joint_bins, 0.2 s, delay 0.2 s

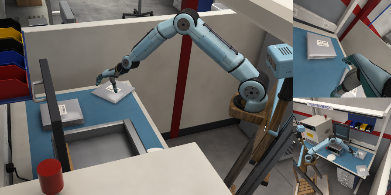R joints 2 52 5 90 20 -6 -23, 951 -23 1031, 12 1 -99, 99 3 12, 96, tips 15 -12 123, 21 106 124, 4 106 125, -13 107 122, -28 104 102. Torso joints 802. Camera 185 1244 2016, 31 -75 -58, -91 -41 5

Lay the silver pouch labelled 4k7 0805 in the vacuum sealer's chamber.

134 154 131 87 126 152 126 255 128 128 128 128 128 128 128 128 128 128 128 128 128 128 128 128
